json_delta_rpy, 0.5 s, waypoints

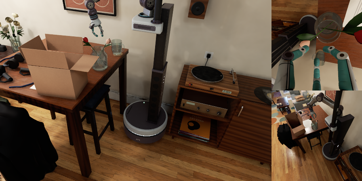R 357 271 1216, -18 -16 -97, 89 -45 -9, 38, tips 0 -29 124, 21 12 123, -21 12 123. Camera -369 1528 1729, 25 -77 -59, -94 -33 3

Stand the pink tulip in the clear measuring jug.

{"arm": {"position": {"x": 2.5, "y": 5.0, "z": -58.0}, "rotation": {"roll": -0.2, "pitch": -0.1, "yaw": -0.9}, "grip": 0.15, "thumb": {"thumb_x": 0.0, "thumb_y": 6.6, "thumb_z": 0.0}, "index": {"index_x": -1.6, "index_y": -1.2, "index_z": 0.0}, "middle": {"middle_x": 1.8, "middle_y": -1.3, "middle_z": 0.0}}}
